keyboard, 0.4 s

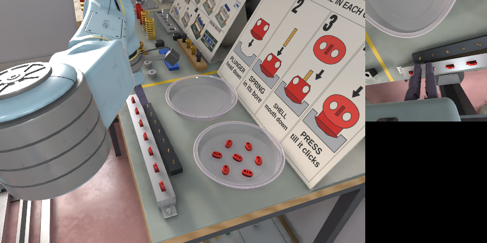R -97 391 525, 20 98 7, 31 0 -95, 10. Base. Camera 445, -1 66 75, 100 2 0

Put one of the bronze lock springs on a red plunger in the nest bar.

> a1 f7 w12 k4 j11
